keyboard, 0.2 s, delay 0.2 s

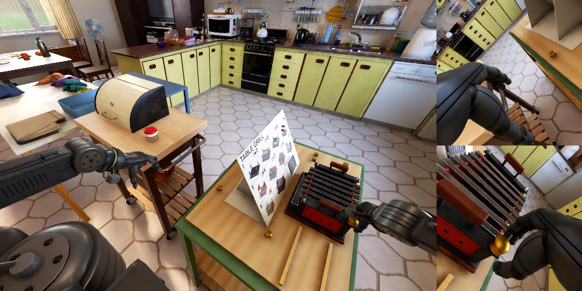R 429 526 279, 0 100 2, 58 -2 82, 35, tips 12 15 104, 19 63 105, 5 62 105, -8 34 56, -18 33 50. L -239 441 399, 6 99 8, -59 10 -80, 77, tips 13 5 104, 20 -84 105, 5 -84 105, -9 -34 55, -18 -33 50. Base. Head 36 38. Camera 655, 0 62 78, 100 0 0

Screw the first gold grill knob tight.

R> s1 q14 index 0 1 0 L> d1 r1 s1
